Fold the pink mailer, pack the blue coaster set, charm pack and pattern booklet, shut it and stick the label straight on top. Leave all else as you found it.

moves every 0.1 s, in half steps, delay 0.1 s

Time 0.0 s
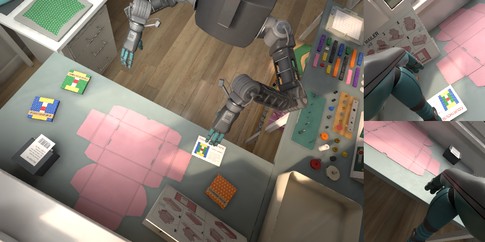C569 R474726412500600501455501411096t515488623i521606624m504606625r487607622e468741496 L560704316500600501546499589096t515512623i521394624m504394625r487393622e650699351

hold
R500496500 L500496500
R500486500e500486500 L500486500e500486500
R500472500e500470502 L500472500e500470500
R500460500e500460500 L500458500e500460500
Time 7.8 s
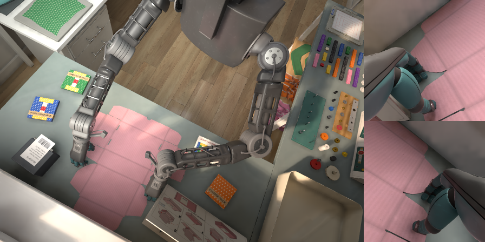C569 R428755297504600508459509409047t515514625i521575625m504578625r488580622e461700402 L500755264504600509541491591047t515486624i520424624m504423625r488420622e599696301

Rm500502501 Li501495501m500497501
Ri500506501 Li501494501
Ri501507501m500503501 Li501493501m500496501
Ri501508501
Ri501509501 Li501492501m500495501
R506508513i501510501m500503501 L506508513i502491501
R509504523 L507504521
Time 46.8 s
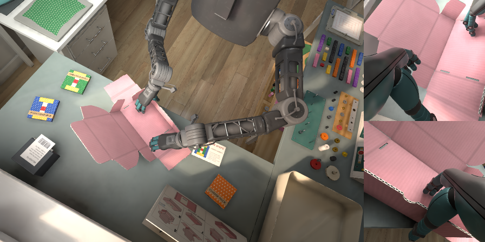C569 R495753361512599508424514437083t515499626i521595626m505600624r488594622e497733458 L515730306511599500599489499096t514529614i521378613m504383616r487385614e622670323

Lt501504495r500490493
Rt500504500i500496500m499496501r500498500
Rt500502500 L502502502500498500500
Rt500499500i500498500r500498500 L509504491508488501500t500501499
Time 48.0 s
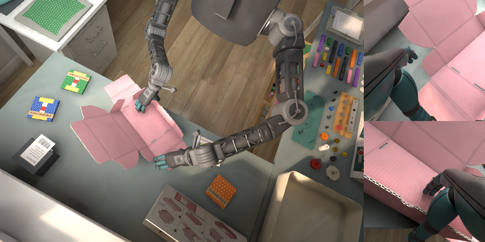C569 R495753361511599508424514437085t516496625i521593626m505599624r488591622e497732458 L521733296502594535593486533096t515536606i521370607m504370608r487369604e624673324

L490532485525472503500
Rm500497501 L481538497525472503500
Rt499500500 L479542507524470501500
L476544516522470501500
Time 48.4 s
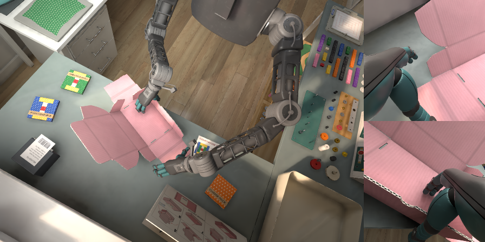C569 R495753361511599508424514437085t516496624i521594626m505599624r488591622e497732458 L518740294491586551584480550096t515536606i521370607m504370608r487369604e621678325

L473542522523472503500
L469540527525472503500
L466536531525472503500e483516506
L462520546517480504500
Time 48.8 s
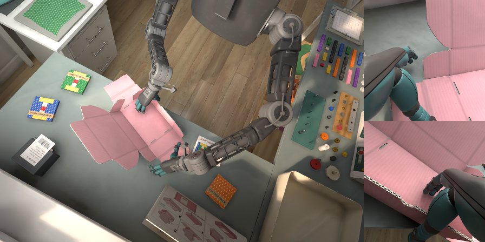C569 R495753361511599508424514437086t515496624i521594626m505599624r488591622e497732458 L511748299478575562572470562096t515536606i521370607m504370608r487369604e617684327

Ri500502499 L456504561509490505500
Rt500501500 L456502571509498505500
Ri500502500 L457500569509500505500r498502502
L464500560509498505500r498502502
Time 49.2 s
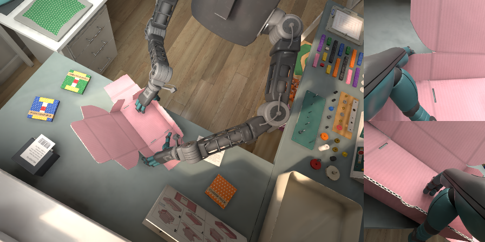C569 R495753361511599508424514437086t515495624i521595625m505599624r488591622e497732458 L501749311469569565569468566096t515536606i521369606m504370608r489368603e615685328

L471500553507498505500i501501502r498502502
L491490550
L509480549i500502502r501503503
L520480542i500503503r502502502e527482490
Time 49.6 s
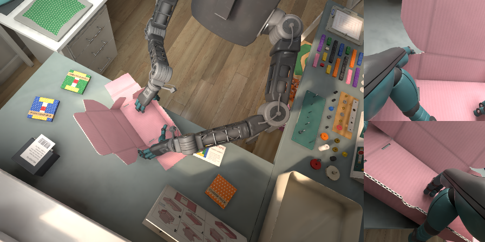C569 R494753362511599508423514437085t515495624i520594626m504597624r488591622e497732459 L497745319465566566568469567096t515536606i521368605m504369608r486370605e615685328

L524480527i500504503r501500500e527480490
L525482523r501499499
L528488524
L525498523r500499499
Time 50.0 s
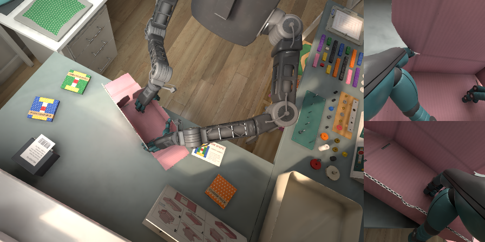C569 R494753362511599508423514437086t515495624i520595626m504598624r488591622e497732459 L502742325467566567568468566096t515536606i520370607m504370608r487370605e622682326

L521510519
L514522516497502505500i502503502
L510534513495502507500i502505503
L508546513495502505500m499504503
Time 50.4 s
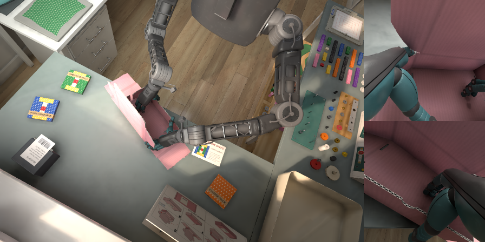C569 R495753362512599508424514437084t515495624i520593626m504596625r488591622e497732459 L505743327464566566569471567096t515536606i523367605m505367606r487369604e627682326

L508550513495502505500i499507505m499505503
L508538513496502503500i498507505
Lt495498502i497507505
Li496507505m500503502
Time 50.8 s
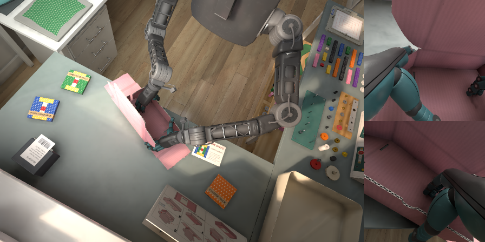C569 R494753361512599508424514437084t515495624i520593626m504596625r488591622e497732459 L505747326462567564570476567096t522538604i524369606m504369608r487369604e628685328

Li495507505
Lt491497503i495507505
Lt490497503i495507505
Lt489497503i495507505m499503501
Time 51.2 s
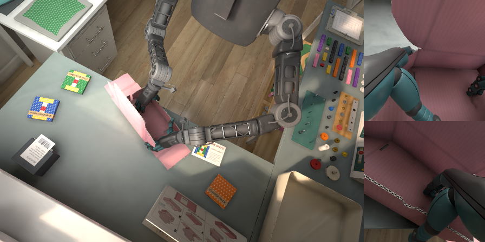C569 R494753361512599508424514437084t515495624i520592626m504595625r488591622e497732459 L505747326462567564570476567096t522538605i523369606m504370608r487369604e628685328

Lt488496503i495508505
Lt487496503i495508505
L508530517t486496503
R503514508 Lt485495504i495508505
R501494508 Lt484495504
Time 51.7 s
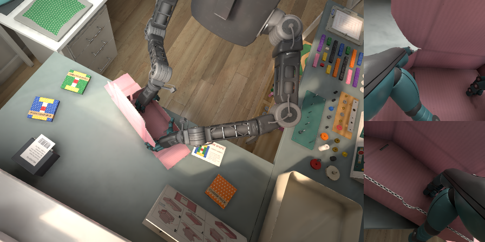C569 R494753361512599508424514437084t515495624i520592626m504595625r488591622e497732459 L505747326462567564570476567096t521538605i521369606m503370608r487369604e628685328

R502468512 Lt483495503
R507434519i500503499m500502500r500508500e479488479 Lt482494503i496509505m500503502
R508424527500498502500t500509500i500493499m500491500r500495500e459482484 Lt481494503
R498436529491494509500t500513500i500489500m500488500r500492500e459486508 Lm501503502
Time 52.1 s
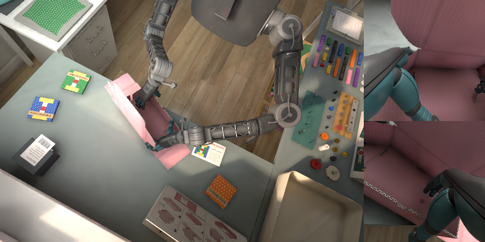C569 R495742363513599510424516437085t515497624i521596625m504597625r488594622e495731456 L505747326463567564570475567096t519538605i521369606m503370608r487369604e627685328

R490452530484490516500t500512500i500488500m500488500r500489500e464492533
R484460533480486519500t500504500i500494500m500495500r500495500 Lt483493504i496509505
R478462531478486519500t500504500i500496500m500496500
R473466534478486519500t500505500i500497500m500498500
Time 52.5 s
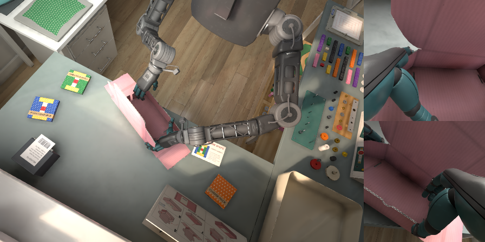C569 R491731368500600497429498430060t515509624i521583625m504584625r488583622e486729462 L505747326462567564570475567096t518538605i521370606m504370608r487369604e627685328

R467470535478486519500t500501500i500499500
R456478531480486519500t500501500
R447486522480486519500 Li496509506
R439492515478486519500
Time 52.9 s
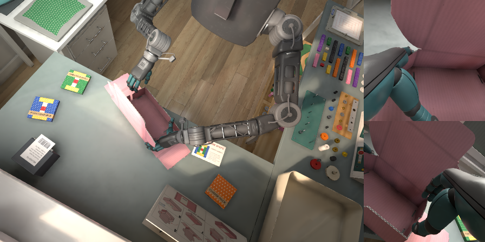C569 R482725373487597481438477425055t515512624i521581625m504582625r488583622e479725477 L505747326463567564570475567096t518538605i521370606m504370608r487369604e627685328

R439496511476486518500 Lt483493505
R436502507478486517500e469452579
R437504499482488517500e472456559 Li497510506
R437502483489494510500e476474516 Lt483493504m501502501
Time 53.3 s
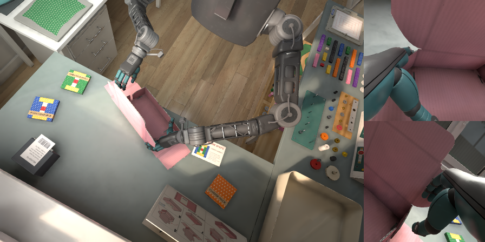C569 R467724373477590464451457424055t515512624i521582625m504582625r488583622e472716495 L505747326463567564570475567096t519537605i521369607m504370608r487369604e627685327

R441502468
R451504467498500500500
R466506476m499501500 Li496511506
R485506492
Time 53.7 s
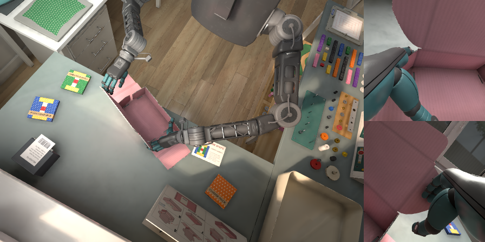C569 R455724366475588460454453425054t515512624i521582625m505580625r488583622e467713494 L505747326463567564570474567096t518537605i521369606m504370608r487369604e627685328

R500504514500496502500m499503501 Lt483492505
R510508557495486505500e487450577
R520510582493478505500m499503501e473406611
R519508560496484503500m499503500e476424574
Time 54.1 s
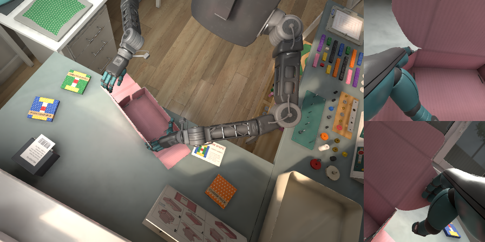C569 R455725372476586456460449424055t515512624i521582625m504581626r488583622e465709500 L505747326463567564569474567096t519537605i521371607m504370608r487369604e627685327

R511502521
R507502503500498498500m500500499
Rm501499500
Rm501499500
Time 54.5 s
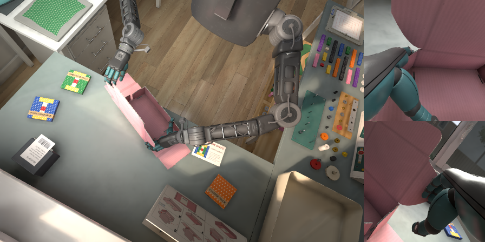C569 R457725376478586453464448422055t515512624i521582625m503583625r488583622e463699509 L505747326463567565570474567096t519537605i521370607m504370608r487369604e627685327

hold
Lm500502502
R503504508
R505504507 Li497510506
R505504507 Lm500502501
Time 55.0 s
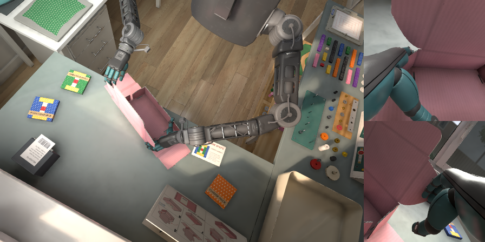C569 R457725377478586453464448422055t515512624i521582625m504582625r488583622e463698509 L505747326463567565570474567096t519537605i521370607m504370609r487369604e627685327

hold
hold
hold
R508508529496492501500e499466533 Lt483491505
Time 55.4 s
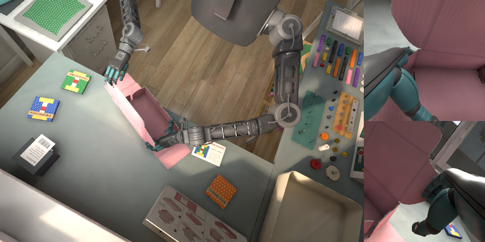C569 R457725377478586453464448422055t515512624i521582625m504582625r488583622e463698509 L505747326463567565570474567096t519537605i521371607m504370609r487369604e627685327

R516512554490484499500e509442563
R519516566490480499500e522444572 Lm500501500
R517520564490478499500e540462571 Li497509506
R512522567488476500500
